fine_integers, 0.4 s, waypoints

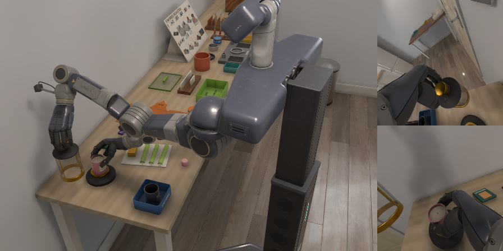R 633 160 885, 24 78 -58, 96 -29 0, 48, tips 14 15 124, 23 78 125, 6 78 125, -10 43 56, -22 41 51. L 628 298 1075, -1 0 -100, 40 -92 -1, 32, tips 15 -23 124, 20 -70 126, 4 -69 125, -12 -62 122, -27 -64 109. Base. Camera -313 935 1882, 44 -68 -59, -85 -52 -4
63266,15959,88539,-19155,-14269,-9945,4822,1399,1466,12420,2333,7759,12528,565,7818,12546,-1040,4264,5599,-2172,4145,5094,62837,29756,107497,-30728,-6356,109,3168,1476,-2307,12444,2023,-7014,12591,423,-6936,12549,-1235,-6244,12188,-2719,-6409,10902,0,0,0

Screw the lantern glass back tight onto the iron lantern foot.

63273,15879,87634,-19157,-14310,-9999,3314,1725,5161,11328,2173,5874,12125,541,5835,11946,-1064,4297,5582,-2093,4057,5162,62798,29748,107621,-30727,-6357,102,1631,1804,-5323,11441,1945,-4999,11997,559,-5806,12141,-1236,-6239,12191,-2709,-6408,10903,9,-21,-1
